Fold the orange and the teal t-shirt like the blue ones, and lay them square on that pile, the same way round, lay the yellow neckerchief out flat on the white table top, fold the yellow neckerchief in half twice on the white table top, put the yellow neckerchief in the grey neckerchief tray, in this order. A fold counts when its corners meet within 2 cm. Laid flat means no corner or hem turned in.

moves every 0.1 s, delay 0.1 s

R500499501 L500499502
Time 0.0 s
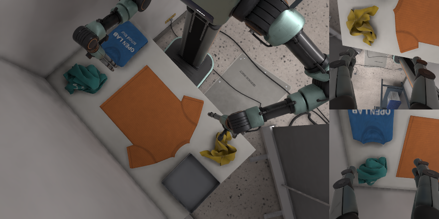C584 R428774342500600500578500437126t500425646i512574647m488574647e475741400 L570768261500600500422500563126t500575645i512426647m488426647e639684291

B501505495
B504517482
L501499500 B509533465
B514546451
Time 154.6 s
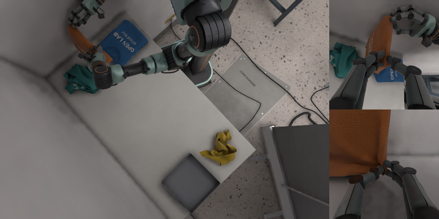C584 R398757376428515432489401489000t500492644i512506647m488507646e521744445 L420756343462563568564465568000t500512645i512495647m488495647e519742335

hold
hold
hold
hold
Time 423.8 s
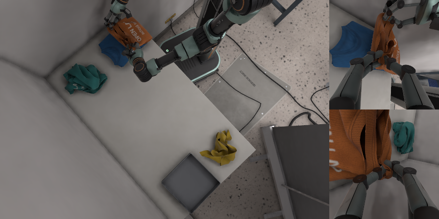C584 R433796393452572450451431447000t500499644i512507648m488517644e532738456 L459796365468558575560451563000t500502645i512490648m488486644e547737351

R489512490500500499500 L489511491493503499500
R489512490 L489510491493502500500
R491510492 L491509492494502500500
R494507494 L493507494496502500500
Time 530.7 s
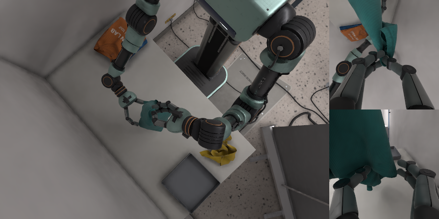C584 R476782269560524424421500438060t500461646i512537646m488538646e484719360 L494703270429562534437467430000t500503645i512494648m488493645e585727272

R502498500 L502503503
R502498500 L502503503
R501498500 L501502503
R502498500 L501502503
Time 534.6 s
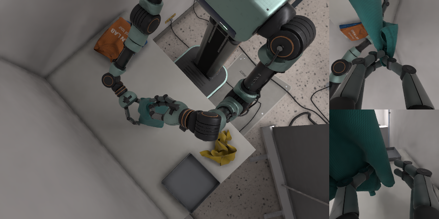C584 R477780269560524424421500438043t500469646i512530647m488530647e488723363 L492704276429562534437467430000t500503645i512494648m488493645e579731280

R504500500t500505500i500495500m500495500
R504500500t500505500i500495500m500495500
R504501501t500505500i500495500m500495500
R504501501t500505500i500495500m500495500
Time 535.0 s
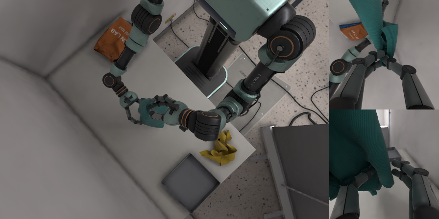C584 R478780269560524424421500438032t500475646i512524646m488524647e489724363 L492704276429562534437467430000t500503645i512494648m488493645e579731280

Rt500505500i500495500m500495500
Rt500505500i500495500m500495500
R502500500t500505500i500495500m500495500
Rt500505500i500495500m500495500
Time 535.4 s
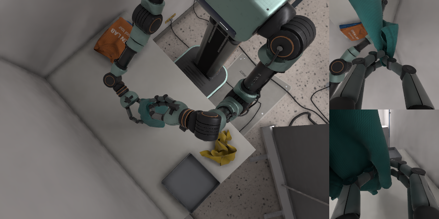C584 R478780269560524424421500438021t500481646i512519646m488519647e489724363 L492704276429562534437467430000t500503645i512494648m488493645e579731280

Rt500505500i500495500m500495500
Rt500505500i500495500m500495500
Rt500505500i500495500m500495500
Rt500505500i500495500m500495500
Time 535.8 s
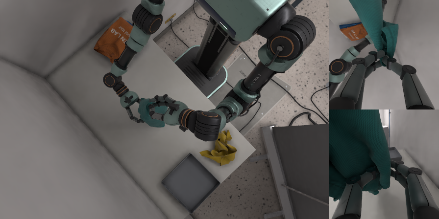C584 R478780269560524424421500438010t500486646i512513647m488513647e490724363 L492704276429562534437467430000t500503645i512494648m488493645e579731280

Rt500505500i500495500m500495500
Rt500505500i500495500m500495500
Rt500506500i500495500m500494500
Rt500507499i500494499m500494499
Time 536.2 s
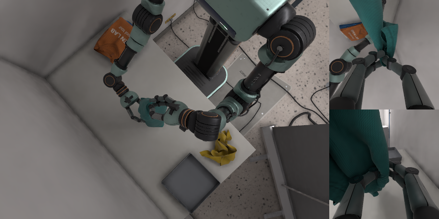C584 R478780269560524424421500438001t500491646i512509647m488509647e490724363 L492704276429562534437467430000t500503645i512494648m488493645e579731280

Rt500503499i500493499m500493499
Ri500492499m500492499
Rt500510496i500493497m500492497
Rt500522489i500485492m500484492
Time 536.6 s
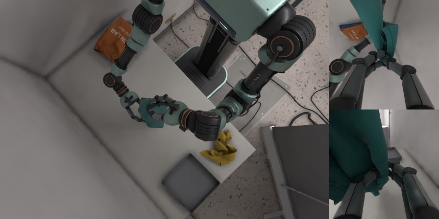C584 R478780269560524424421500438000t500490647i512507648m488507648e490724363 L492704276429562534437467430000t500503645i512494648m488493645e579731280

Rt500533481i500478487m500477486
Rt500534479i500476486m500475485
Rt500533479
hold
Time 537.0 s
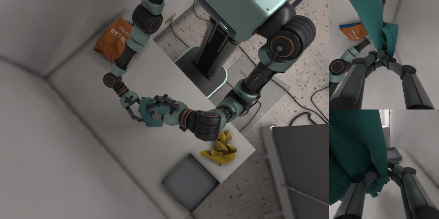C584 R478780269560524424421500438000t500492647i512506647m488506648e490724363 L492704276429562534437467430000t500503645i512494648m488493645e579731280

hold
hold
hold
hold
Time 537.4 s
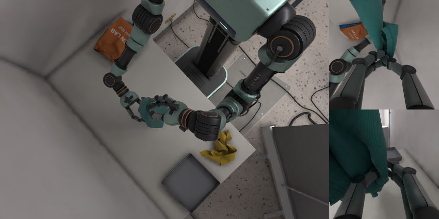C584 R478780269560524424421500438000t500492647i512506647m488506648e490724363 L492704276429562534437467430000t500503645i512494648m488493645e579731280

hold
hold
hold
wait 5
R501500502500501501500 L505501497
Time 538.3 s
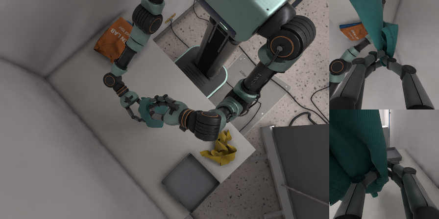C584 R478780269560524424421500438000t500492647i512506647m488506648e490724363 L492704276429562534437467430000t500503645i512494648m488493645e579731280

R499499506 L506501497
R496498511501501501500 L509501497499501501500
R494496516502502501500 L511500497499502501500
R491493522502502502500 L513500496499502501500
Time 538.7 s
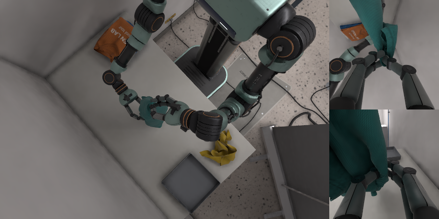C584 R476779272559525423420500439000t500492647i512506647m488506648e492727367 L493704276429562535436466431000t500503645i512494648m488493645e581730279

R489490526502503502500 L515500496499503502500
R487487528503503503500 L515501496
R488486527503503502500 L515501497500502501500
R487484527502502502500 L514500497500503501500
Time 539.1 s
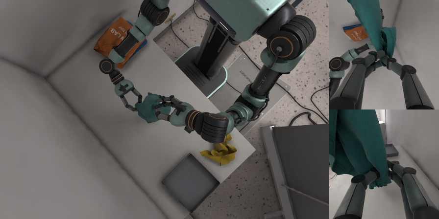C584 R471775283554531422418499443000t500492647i512506647m488506648e497733377 L498704275430561536435465433000t500503645i512494648m488493645e588729274

R489483526501502501500 L514501497499503501500
R489482525501502502500 L513501496499502501500
R490481525502502502500 L514501497499502501500
R490480524502502502500 L514500497499502502500
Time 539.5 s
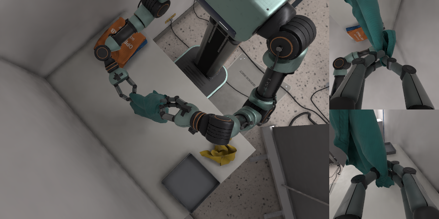C584 R465767294551534421416499446000t500492647i512506647m488506648e498736388 L501703275431561538433464435000t500503645i512494648m488493645e596727270

R491479524502502501500 L514501497499502501500
R493477523502502501500 L514501497500502501500
R494476522502502502500 L514501497500503501500
R495474521501502502500 L514501497
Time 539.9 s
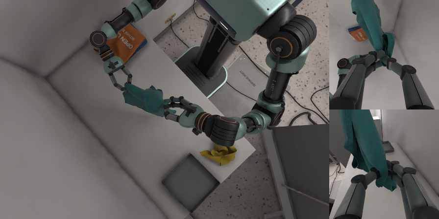C584 R460758304547538420414498449000t500492647i512506647m488506648e496737398 L505703275431560540432463437000t500503645i512494648m488493645e603724266

R496475520502502501500 L514501497499502501500
R498473518502502501500 L515501498499502501500
R499472518502502502500 L516501498499503501500
R501471517502502502500 L516501498500503501500
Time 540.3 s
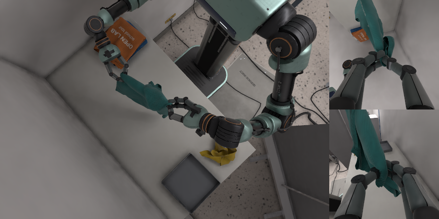C584 R458747312543541420413498452000t500492647i512506647m488506648e493736409 L509702275432560541430462440000t500503645i512494648m488493645e611719262

R502471516502502502500 L516501497500503501500
R504470514502503502500 L517501497500503501500
R506470512501503502500 L517501497499502502500
R507474510501502501500 L516501498499502501500
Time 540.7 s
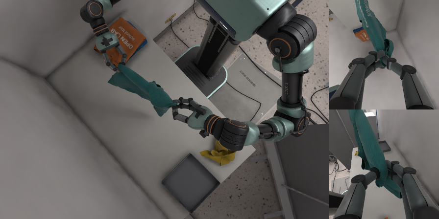C584 R458734319538545419411496455000t500492647i512506647m488506648e488733419 L513702274432560543428461442000t500503645i512494648m488493645e620713259

R507480506501501501500 L515501499500502501500
R506487503 L513501499
R504493501501500501500 L511502498
R503498499 L509502498500501500500
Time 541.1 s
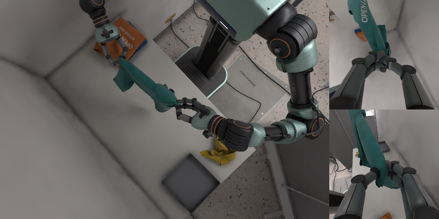C584 R459727322536546419410496457000t500493647i512506647m488506648e484729426 L515702274432559544428460444000t500503645i512494648m488493645e628705256

R503499498500500500500
R503501498
hold
hold
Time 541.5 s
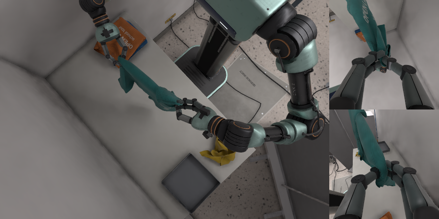C584 R459726323536547419410496457000t500493647i512506647m488506648e484729426 L515702274433559544428460444000t500503645i512494648m488493645e628705256

hold
R503501497 L509501500
hold
hold
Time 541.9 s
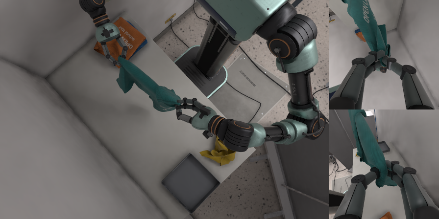C584 R459726322536547419410496457000t500493647i512506647m488506648e484729426 L515702274433559544428460444000t500503645i512494648m488493645e628705256

hold
hold
hold
hold
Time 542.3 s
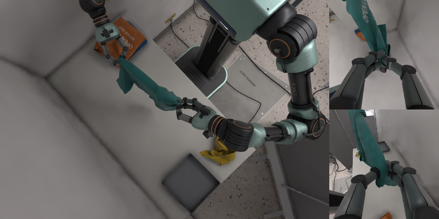C584 R459726322536547419410496457000t500493647i512506647m488506648e484729426 L515702274433559544428460444000t500503645i512494648m488493645e628705256

hold
hold
hold
hold
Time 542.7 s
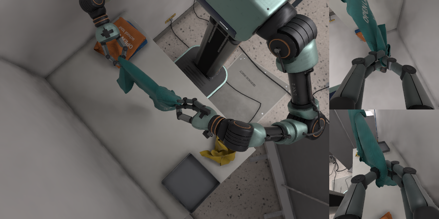C584 R459726322536547419410496457000t500493647i512506647m488506648e484729426 L515702274433559544428460444000t500503645i512494648m488493645e628705256

hold
hold
hold
hold
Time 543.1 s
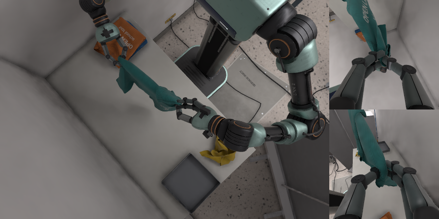C584 R459726322536547419410496457000t500493647i512506647m488506648e484729426 L515702274433559544428460444000t500503645i512494648m488493645e628705256

hold
hold
hold
hold
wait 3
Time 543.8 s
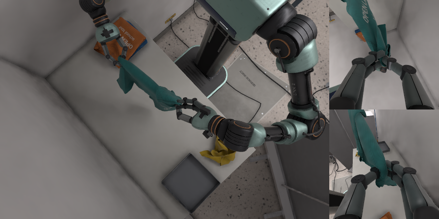C584 R459726322536547419410496457000t500493647i512506647m488506648e484729426 L515702274433559544428460444000t500503645i512494648m488493645e628705256

hold
R501501496 L506502497
R499502493 L503502495500500501500
R496503489500501500500 L498501490500499501500
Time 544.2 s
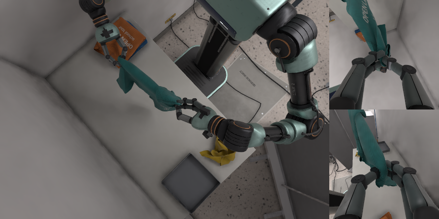C584 R459726322536547419410496457000t500493647i512506647m488506648e484729426 L515702274433559544428460444000t500503645i512494648m488493645e628705256

R492503484500502501500 L493502485499498501500
R488503479500503501500 L486502480500497502500
R485505475499504501500 L481502477500496502500
R484506474499505501500 L479502476499495502500
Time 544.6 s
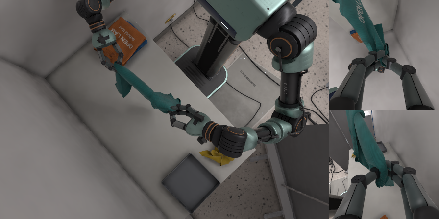C584 R454727315533547418408495460000t500493647i512506647m488506648e484732417 L509702268430558541431458441000t500503645i512494648m488493645e618713258

R483506475499505501500 L478502476499495502500
R484507475499505501500 L478502475499494503500
R484509474499505501500 L478501475499494503500
R485510473499506501500 L478502475499494503500
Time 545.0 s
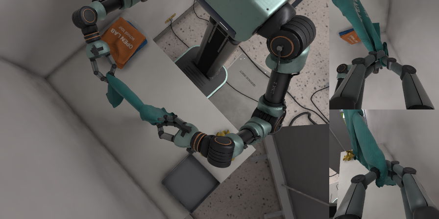C584 R446730305527545415406494467000t500493647i512506647m488506648e485733405 L498702257425556535437455436000t500503645i512494648m488493645e602720261

R485510474499507501500 L478503476499493503500
R485513474499508502500 L477503475499492503500
R486516475499508502500 L478503476499491503500
R488520476499509502500 L480504478499489504500
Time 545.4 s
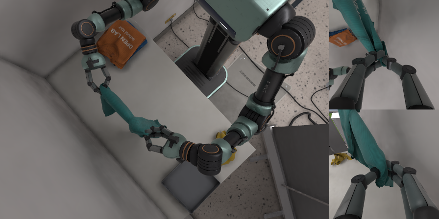C584 R439735294518545412403492476000t500493647i512506647m488506648e487734394 L487702247420553527445453431000t500503645i512494648m488493645e591722263

R490524479499511502500 L483506481499488505500
R496528486499511502500 L490507487500489504500
R501532493499509502500 L497511493501490503500
R508531502500504502500 L506518502502495500500
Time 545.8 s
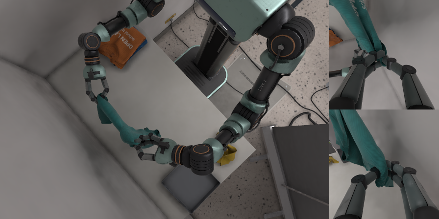C584 R434745287505543410401490490000t500493647i512506647m488506648e492735388 L479704240414549514459450424000t500503645i512494648m488493645e585723266

R513529509502499501500 L513526508503500497500
R516526513503497501500 L517529511503503496500
R518525513503497501500 L518530512504503496500
R519525514503497501500 L520529513504503496500
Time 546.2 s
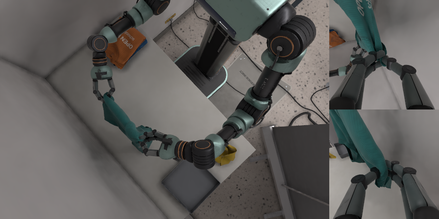C584 R438757291505546411401488489000t500493647i512506647m488506648e498737391 L484714244416552516458455421000t500503645i512494648m488493645e590727270

R520525515503496500500 L521528514505503496500
R521525516503495500500 L522527515505503496500
R521524517503496501500 L522525516505502497500
R521523518503496501500 L522524517505502497500
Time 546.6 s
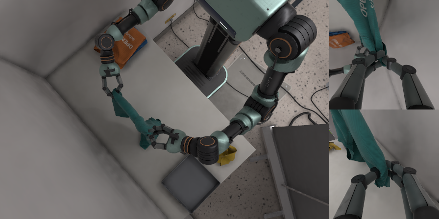C584 R446767297509549413402488483000t500493647i512506647m488506648e503738397 L491725250420555523452463420000t500503645i512494648m488493645e599729274

R520522517503496501500 L522522516505502497500
R514513510 L515514510503502498500
hold
R502501499
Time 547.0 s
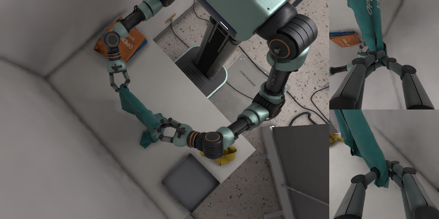C584 R452774303512552415403488479000t500493647i512506647m488506648e507739402 L498732256422556527450469419000t500503645i512494648m488493645e608730277

hold
hold
hold
L504501500500500500500
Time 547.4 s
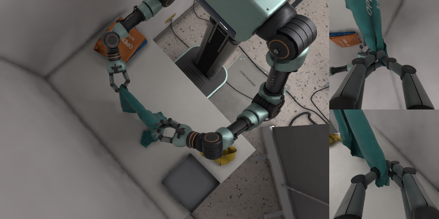C584 R452774303512552415403488479000t500493647i512506647m488506648e507739402 L497732256422557527450469419000t500503645i512494648m488493645e608730277

R503500501
hold
hold
hold
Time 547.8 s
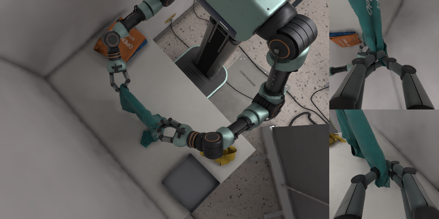C584 R452774303512552415403488479000t500493647i512506647m488506648e507739402 L497732256422557527450470419000t500503645i512494648m488493645e608730277

R502500499
hold
hold
hold
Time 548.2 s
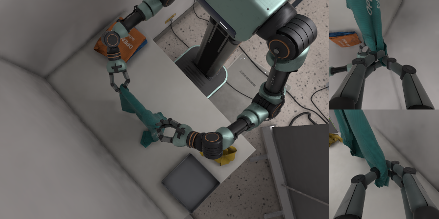C584 R452774303512552416403488479000t500493647i512506647m488506648e507739402 L497732256422557527450470419000t500503645i512494648m488493645e608730277

R510509507501498501500 L512510507502501499500
R518518514503497501500 L520519514504501497500
R522523518503496501500 L524523518505502497500
R522521518503496501500 L524523518505502497500
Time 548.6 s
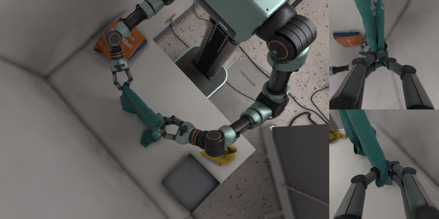C584 R456779307514554417404488476000t500493647i512506647m488506648e510740405 L502737260424558530448474419000t500503645i512494648m488493645e612730279

R520522517503497501500 L524525517505502497500
R518522515503497501500 L522526516505501496500
R518523515503497501500 L522526516505499496500
R518523515 L522525517505498496500
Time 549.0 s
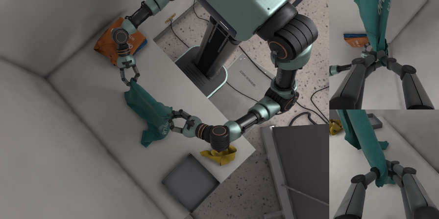C584 R463787314517558420405488471000t500493647i512506647m488506648e514740409 L510747267427559535446482418000t500503645i512494648m488493645e621730283

R518522515502499501500 L523524518505498497500
R518522516502499501500 L524524518505498497500
R517521515502498501500 L523525517505498497500
R516521515502498501500 L522526516505498497500
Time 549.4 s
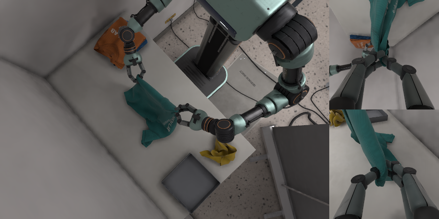C584 R470796321518560422406487469000t500493647i512506647m488506648e519739414 L519756275429560537448491415000t500503645i512494648m488493645e630728290

R516522514502499501500 L521528516505498496500
R513521512502499502500 L519528515505497496500
R511520509502499502500 L518530514505497496500
R508518507503498501500 L516531511505497496500
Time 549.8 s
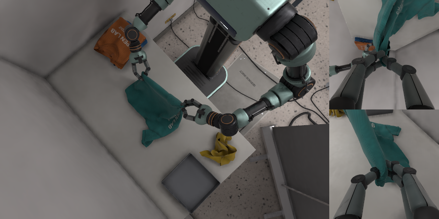C584 R475805327518562424407486466000t500493647i512506647m488506648e522738417 L526768282431561538452499412000t500503645i512494648m488493645e636727297

R505516504 L513534509506496496500
R502514502502499501500 L509535506506495496500
R500513500 L508536505505495496500
R500512500501500501500 L507536504505494496500
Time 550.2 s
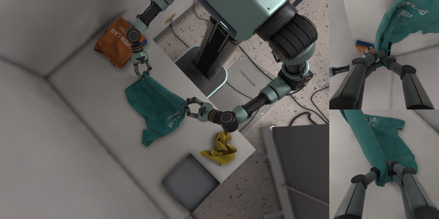C584 R477812328519565426408486464000t500493647i512506647m488506648e522739416 L530781285432562538458509410000t500503645i512494648m488493645e636729305

R500511500 L507537504505494496500
R500510501502500501500 L506537503505494496500
R500508500 L505536502505494496500
R500507499 L504536501505494496500
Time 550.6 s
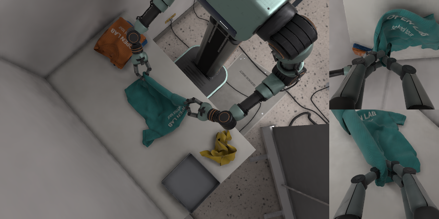C584 R476816329518566427408486464000t500493647i512506647m488506648e521739414 L532796287432563537466518408000t500503645i512494648m488493645e631731310

R500506499 L503531500504495496500
R500504499501500500500 L503525500502497497500
R500502500 L502518500501498498500
R500501499 L502512500501498499500
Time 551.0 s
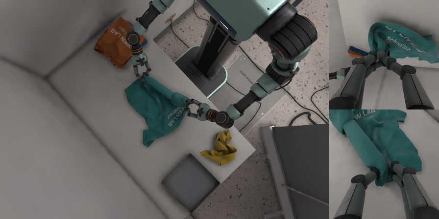C584 R475818328518567428408486464000t500493647i512506647m488506648e520739413 L532807287432564536473524407000t500503645i512494648m488493645e626734312

L502506500
hold
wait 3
L501503500
hold
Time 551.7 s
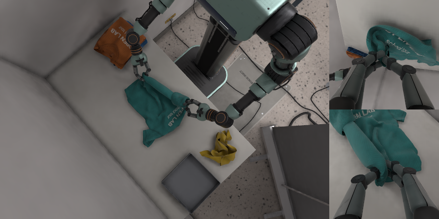C584 R475818328518567428408486464000t500493647i512506647m488506648e519739413 L533809287432565535474524406000t500503645i512494648m488493645e625734312

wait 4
R501501500
hold
R502500500
R504499501
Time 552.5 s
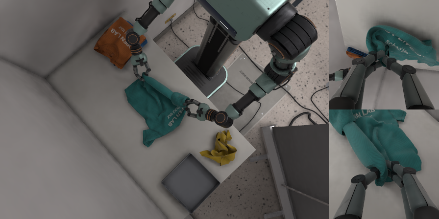C584 R475818329518567428408486464000t500493647i512506647m488506648e519739413 L532809287432565535474524406000t500503645i512494648m488493645e624735312

R507498504 L502502500501500500500
R509497507500499500500 L502502501
R513496511500498499500 L503501502501500500500
R517495514 L504501502502500499500
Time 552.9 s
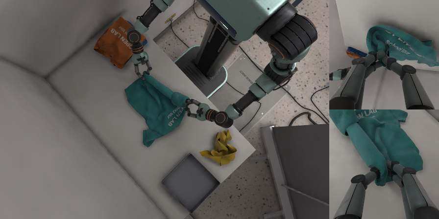C584 R477817331519567428408487463000t500493647i512506647m488506648e521739414 L533809287432564536475525407000t500503645i512494648m488493645e624735312

R519495516501498498500 L504502502502499499500
R520497516 L504502502502499499500
R520498516500498498500 L504502503502499499500
R520500517 L504501503502499499500
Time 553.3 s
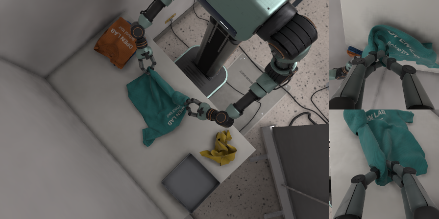C584 R484815337522567429408489461000t500493647i512506647m488506648e526737421 L534809288433564537476528407000t500503645i512494648m488493645e625734312

R519502517500498499500 L504502503502499499500
R519505517 L504502503502499499500
R518506515501499499500 L504502502
R515506512 L504502502502500500500
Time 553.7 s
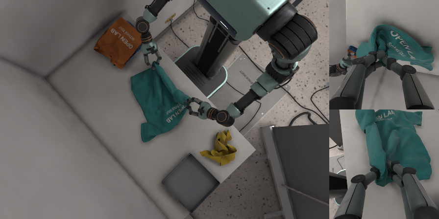C584 R491816345524567430409490459000t500493647i512506647m488506648e530735427 L535809290433565537478531407000t500503645i512494648m488493645e626734313

R511505508500499499500 L503502501502500500500
R507504505
R504503502 L501501500
R503502500
